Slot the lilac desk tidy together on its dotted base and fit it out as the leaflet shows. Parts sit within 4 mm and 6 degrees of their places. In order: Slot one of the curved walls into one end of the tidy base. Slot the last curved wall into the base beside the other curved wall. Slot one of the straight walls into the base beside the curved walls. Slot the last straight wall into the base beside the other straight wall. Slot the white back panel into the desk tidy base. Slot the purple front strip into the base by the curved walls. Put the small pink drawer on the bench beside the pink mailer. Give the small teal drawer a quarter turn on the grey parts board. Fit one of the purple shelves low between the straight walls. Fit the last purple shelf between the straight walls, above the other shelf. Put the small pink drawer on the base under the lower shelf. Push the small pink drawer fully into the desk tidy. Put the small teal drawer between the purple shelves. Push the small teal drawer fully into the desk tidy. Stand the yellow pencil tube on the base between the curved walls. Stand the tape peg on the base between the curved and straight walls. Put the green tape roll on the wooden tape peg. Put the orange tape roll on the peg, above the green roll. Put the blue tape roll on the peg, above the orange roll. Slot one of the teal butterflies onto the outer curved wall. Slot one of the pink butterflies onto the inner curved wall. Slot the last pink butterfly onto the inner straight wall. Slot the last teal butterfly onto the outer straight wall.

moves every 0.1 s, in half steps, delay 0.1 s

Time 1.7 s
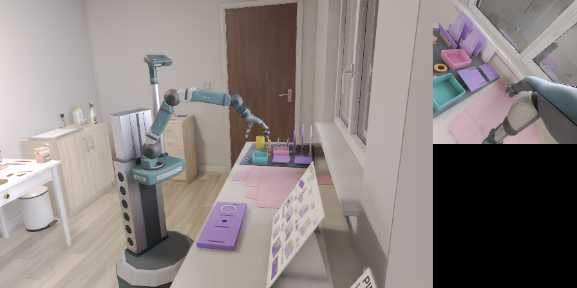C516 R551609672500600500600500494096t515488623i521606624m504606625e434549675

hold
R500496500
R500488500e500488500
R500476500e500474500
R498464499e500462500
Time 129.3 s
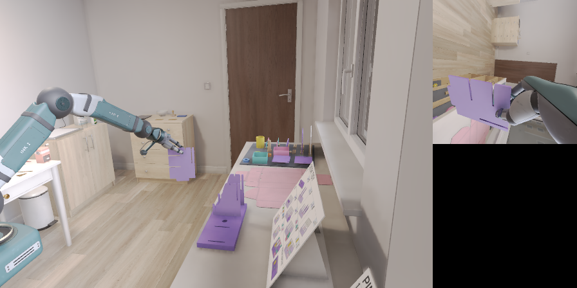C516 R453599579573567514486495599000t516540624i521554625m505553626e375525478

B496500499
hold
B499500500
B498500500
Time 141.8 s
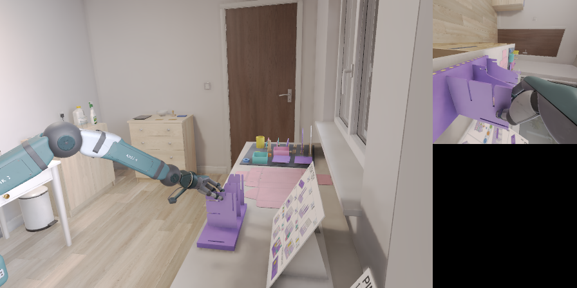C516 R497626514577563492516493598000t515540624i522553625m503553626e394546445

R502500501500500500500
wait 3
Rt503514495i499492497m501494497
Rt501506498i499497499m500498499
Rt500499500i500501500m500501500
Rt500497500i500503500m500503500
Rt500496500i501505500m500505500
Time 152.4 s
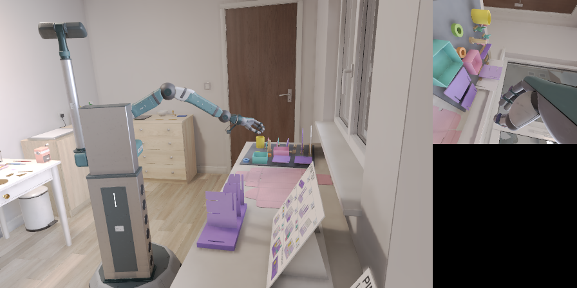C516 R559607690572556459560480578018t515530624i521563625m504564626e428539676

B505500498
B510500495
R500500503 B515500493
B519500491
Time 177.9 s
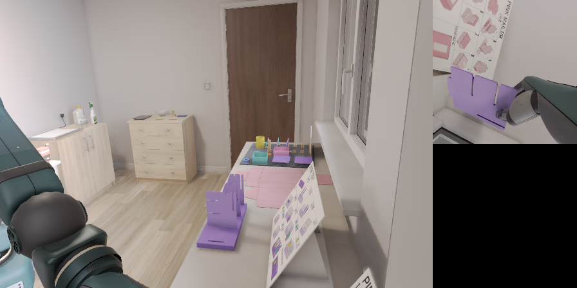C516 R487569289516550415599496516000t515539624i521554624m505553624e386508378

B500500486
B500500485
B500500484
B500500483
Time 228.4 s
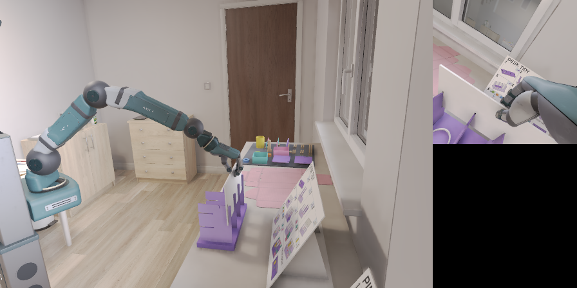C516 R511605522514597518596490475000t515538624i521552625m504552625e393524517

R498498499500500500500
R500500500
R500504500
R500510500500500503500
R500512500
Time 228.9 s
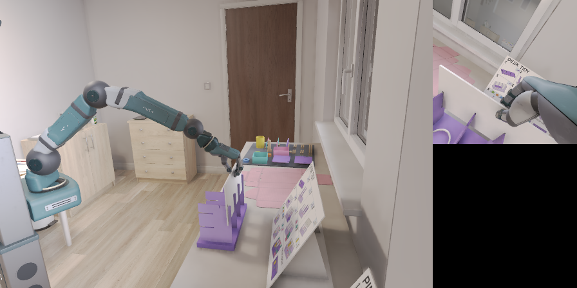C516 R511605522515597518596490475000t515538624i521552625m504552625e393524517

R502512501
R500508500
hold
hold
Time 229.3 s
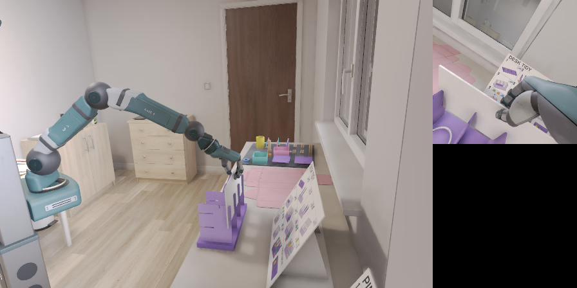C516 R511608522513597518596491475000t515538624i521552625m504552625e395525517

hold
R500516500
R500534500
R500542500
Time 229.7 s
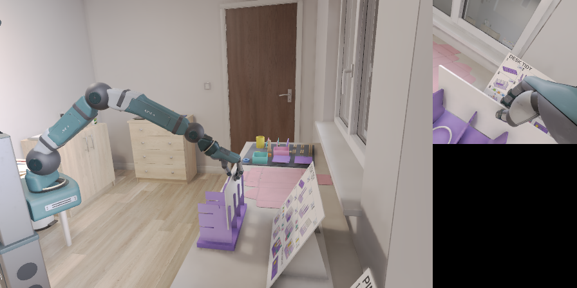C516 R511611522514597518596491475000t515538624i521552625m504552625e395525517

R497544500
R497542500
R500542500
R500540500
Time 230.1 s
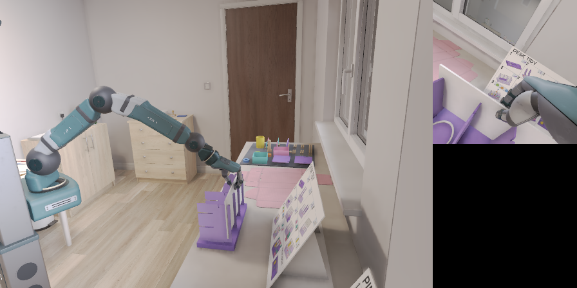C516 R511620522513597518596492475000t515538624i521552625m504552625e398528517

R500536500
R498522499t501516494i499489495m500495497
hold
R496506499500500500500
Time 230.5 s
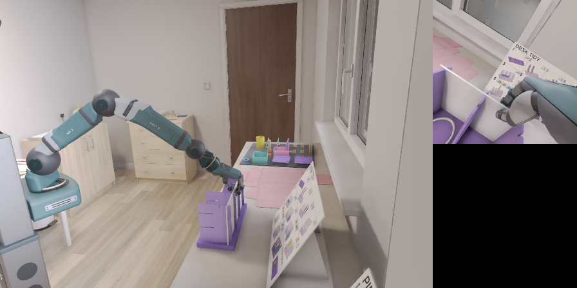C516 R511625522514597518596491475000t515539624i520552625m504553625e400531517

hold
hold
R500500500500500500500
hold
hold
hold
R500500500
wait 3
Rt501514495
Rt500507498i500494498m501497499
Rt500499500i500501500m500501500
Rt500498500i500502500m500502500
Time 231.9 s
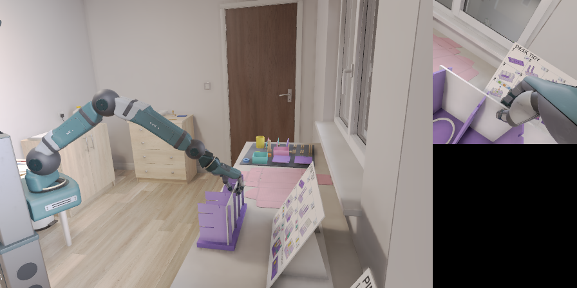C516 R511625522514597518596491475000t514538624i520553625m504553625e400531517

Rt500496500i500504500m499504500
Rt500493500i500509500m500509500
Rt501494500
Ri501505500
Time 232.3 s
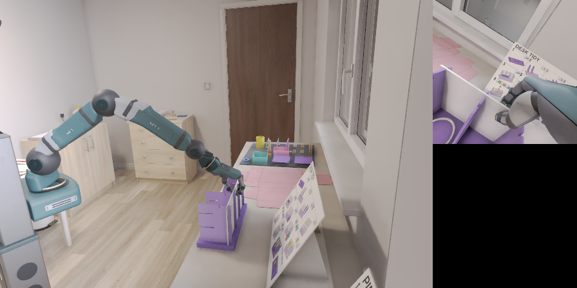C516 R511625522514597518596491475012t514533624i520560625m503560625e400531517

hold
hold
hold
R500490500
R498474499
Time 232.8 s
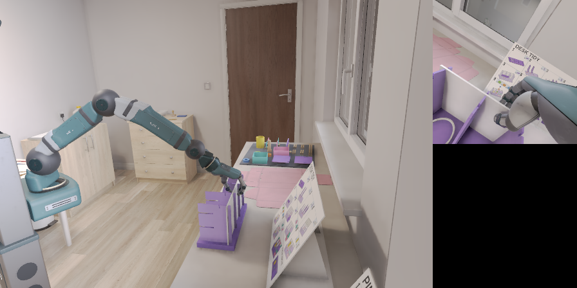C516 R511625522514597518596491475018t515530624i521563625m504564625e400531517

R497460498
R498456499
R500468500
hold
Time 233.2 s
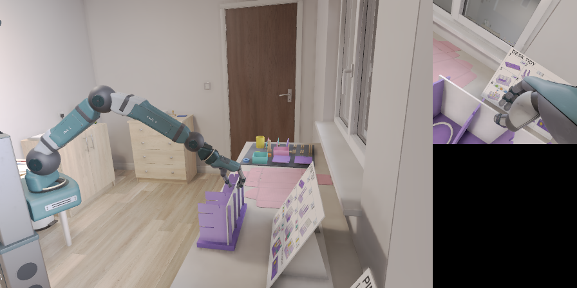C516 R511617522515597518596490475018t515530624i521563625m504564625e397528517

R500498500
hold
Ri500501500
R493486493496498502500
R479468481491492506500
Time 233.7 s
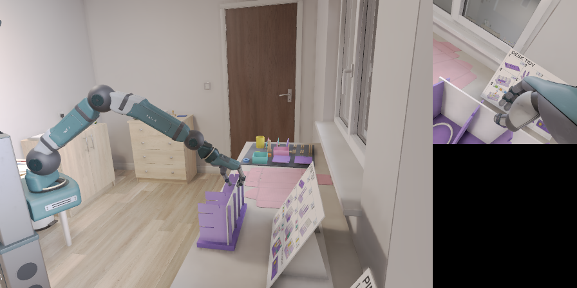C516 R511616522514597518596491475018t515530624i521563625m504564625e397527517

R471456472488490506500
R471456472487490505500
R481468479489492505500
R491486491495496504500
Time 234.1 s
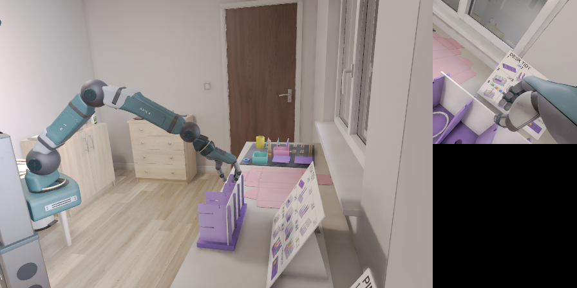C516 R505608517510599511598492482018t515530624i521564625m504564625e391522516

hold
hold
hold
B502500501
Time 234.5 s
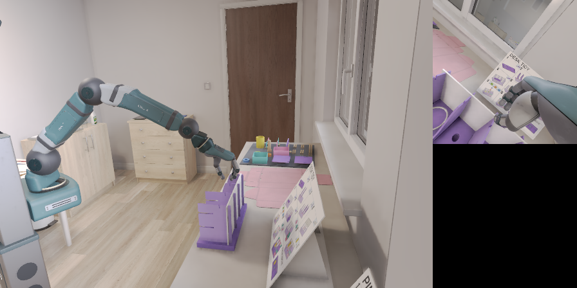C516 R504606516508599509598493484018t515530624i521564625m504564625e390521515

B507500504
B514500509
R502502501 B521500513
B528500517
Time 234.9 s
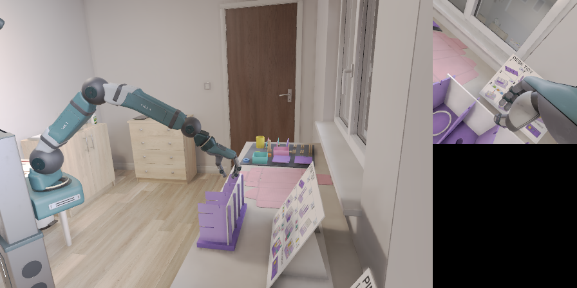C516 R507606522508599509599493485018t515530624i521564625m504564625e392521518

B534501520
R500500503 B540501524
B546501527
B551501530
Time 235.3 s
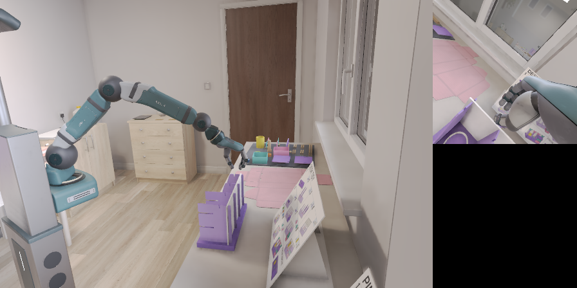C516 R516606546507599510599493492018t515530624i521564625m504564625e401521534

B556502534
B559502537
R500500503 B563502538
B566502540
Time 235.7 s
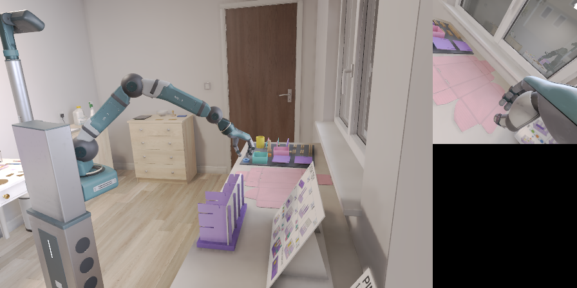C516 R526606587506599510600493503018t515530624i521564625m504564625e413521561

B569503542
B570503543
B572503543
B571503543
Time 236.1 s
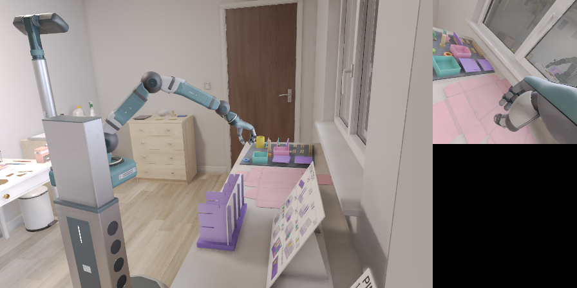C516 R534606637505599511599493516018t515530624i521564625m504564625e424521595

B571503543
B571503542
B569503541
B566503539
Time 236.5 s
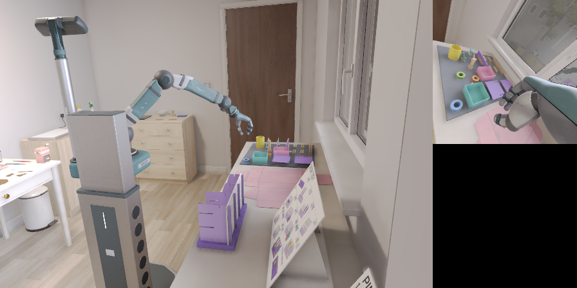C516 R534606688503599512596493529018t515530624i521564625m504564625e431521633

B563502537
B559502535
B555502534
B550502530
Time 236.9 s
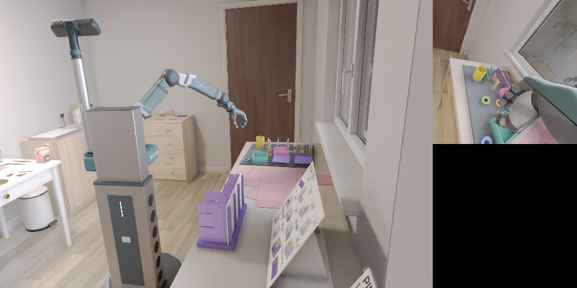C516 R529606733502599512592494540018t515530624i521564625m504564625e433521667

B545502526
B539501523
B533501519
R500498497 B527501516
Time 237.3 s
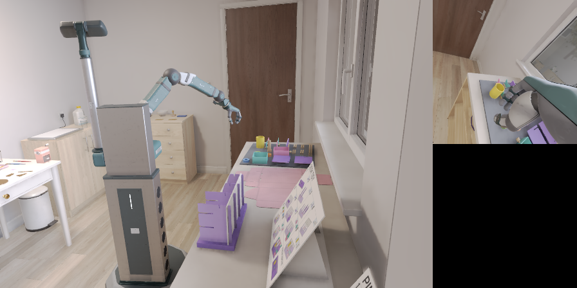C516 R522606763501599512588493547018t515530624i521564625m504564625e432521691

R500498497 B520501512
B513501507
B506501504
R501500498 B504501500
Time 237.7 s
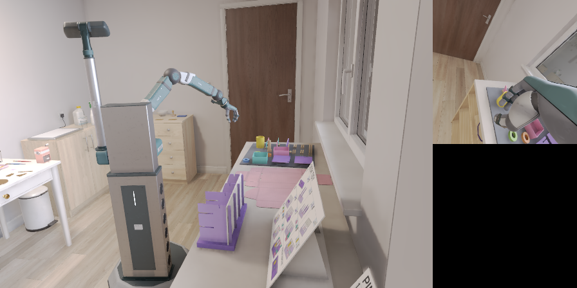C516 R519606775501599512587493549018t515530624i521564625m504564625e431521702

B507501496
B514501491
B521500484
B528500476
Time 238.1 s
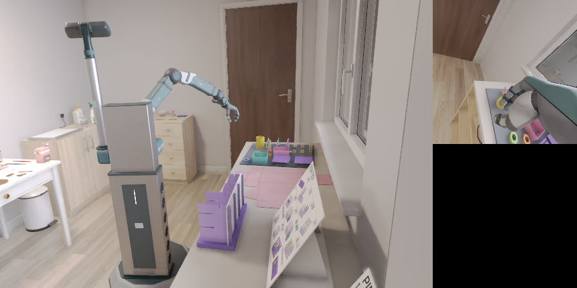C516 R521606778501599512587493548018t515530624i521564625m504564625e432521705

B535499470
R500500500 B541499465
B546499462
B551498459
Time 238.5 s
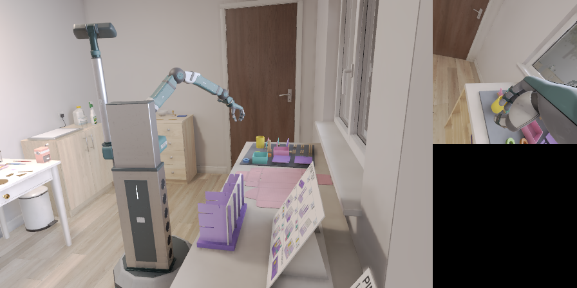C516 R532606782502599512591493541018t515530624i521564625m504564625e437521716

R501500498 B556497453
B560497452
B564496451
B567496449
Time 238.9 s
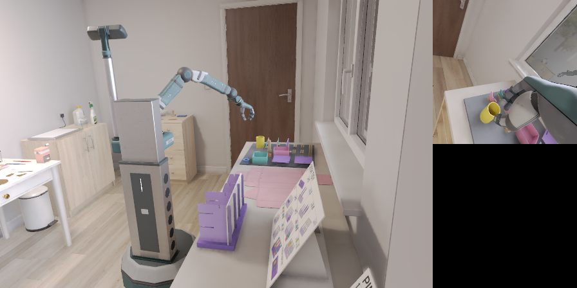C516 R550606786503599512596493529018t515530624i521564625m504564625e447521733

B569496449
B570496449
R501500498 B571495448
B572495448
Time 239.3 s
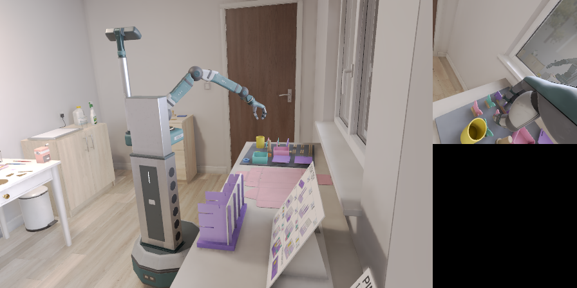C516 R573606788505599511599493513018t515530624i521564625m504564625e462521752

B572496450
B570496453
B569496452
B566496454
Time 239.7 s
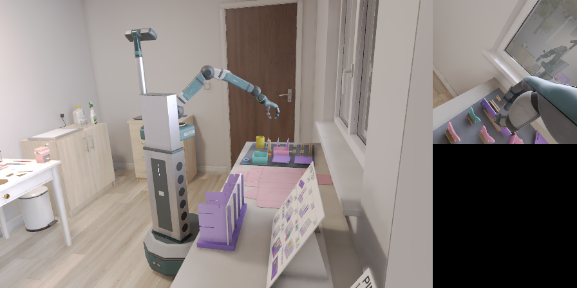C516 R597606787507599510600493497018t515530624i521564625m504564625e482521769

B563497457
R500500500 B558497460
B554497461
B550497465
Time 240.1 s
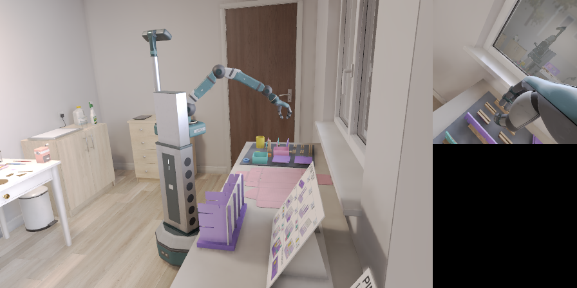C516 R617606783508599509598493483018t515530624i521564625m504564625e501521782

B545498470
B539498474
B533498478
R498498499 B527499483
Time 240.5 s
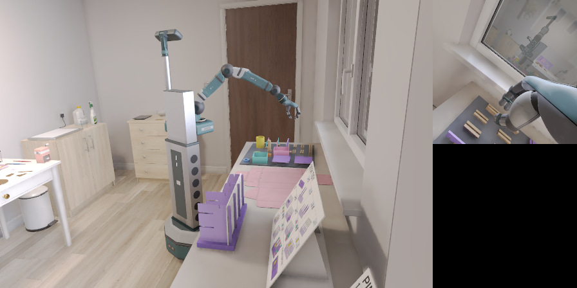C516 R630606778509599508596493474018t515530624i521564625m504564625e515521789

R499500502 B520499489
B513499493
R498498499 B506499497
hold
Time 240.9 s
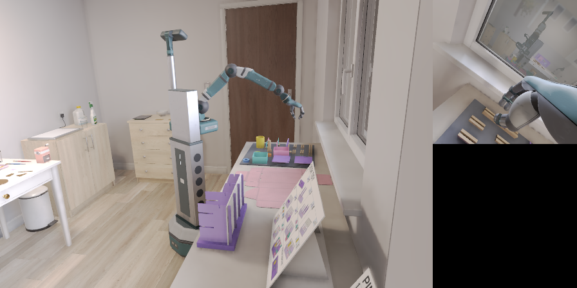C516 R636606778509599508595493471018t515530624i521564625m504564625e523521792

hold
hold
hold
hold
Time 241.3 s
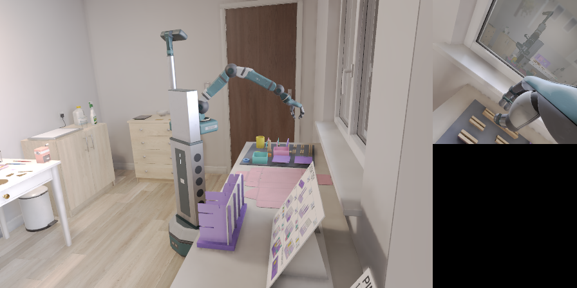C516 R636606778509599508595493471018t515530624i521564625m504564625e523521793

hold
hold
hold
R492518501 B500500500
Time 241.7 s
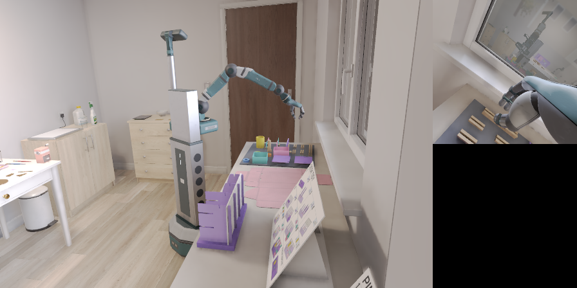C516 R636606778509599508595493471018t515530624i521564625m504564625e523521792

R482540502
R473558503
R470570504
R468578504
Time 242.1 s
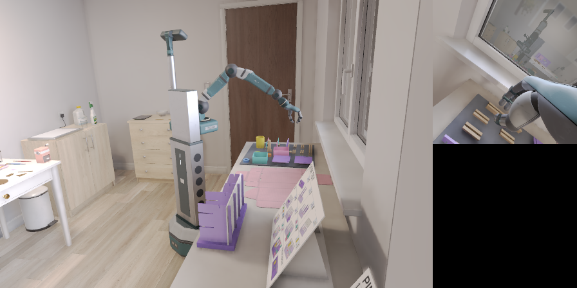C516 R632616778509599508595493471018t515530624i521564625m504564625e523521792

R465580505
R465580505
R466576503
R473560503
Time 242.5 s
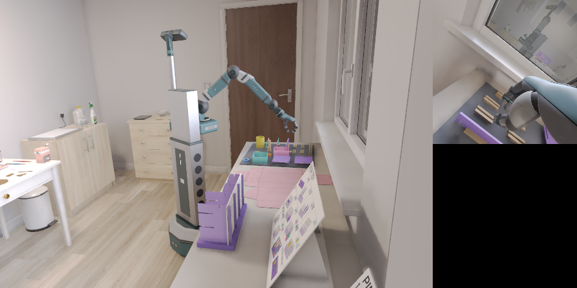C516 R624633779509599508595493471018t515530624i521564625m504564625e526524792

R480544503
R489524502
hold
hold
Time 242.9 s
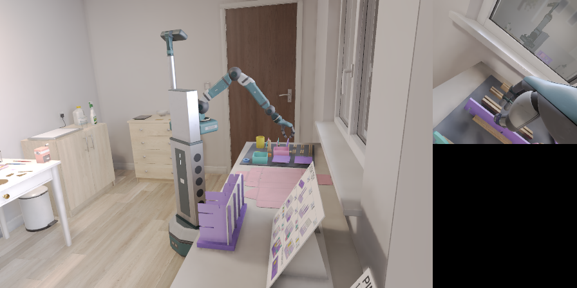C516 R621641780509599508595493471018t515530624i521564625m504564625e528527791

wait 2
R500522500
R500544500501500498500
R500552500
R500546500
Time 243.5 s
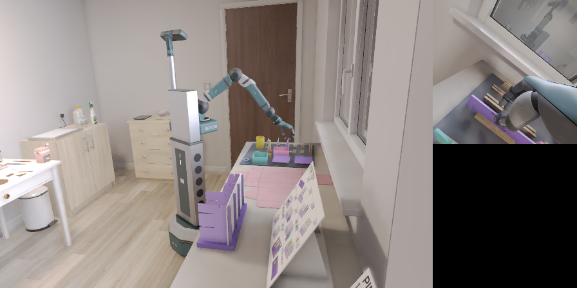C516 R621646780510599508595493470018t515530624i521564625m504564625e531529791

R498528499500500500500
hold
hold
Rt500504500i500497500m500496500
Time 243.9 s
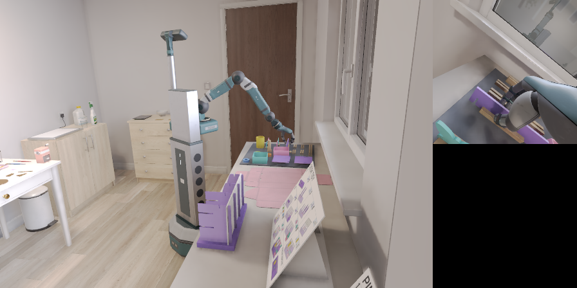C516 R620653779510599508595493470018t515530624i521564625m504564625e534533790

hold
Ri500496500m500495500
Rt500503500i500496500m500495500
Rt500503500i500496500m500495500
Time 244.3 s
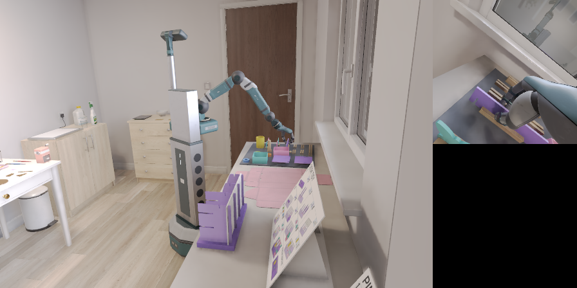C516 R620653779510599508595493470011t515534624i521561625m504559625e534533790

Rt500503500i500496500m500495500
Rt500503500i500496500m500495500
Rt500503500i500496500m500496500
Rt500499500i500496500m501500500
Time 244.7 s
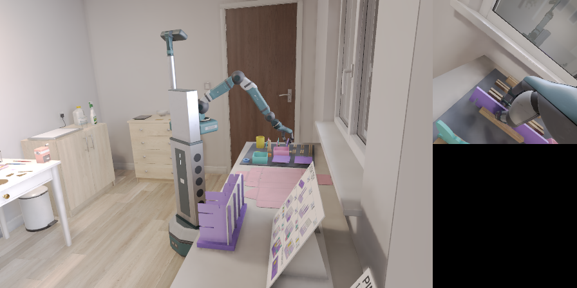C516 R620653779510599508595493470003t515537624i521556625m504554626e533533790

Rt500501500i500499500m501498499
Rt501507498i500497499m501496499
Rt501514496i500494497m500495498
Rt502516494i499492496m500494497
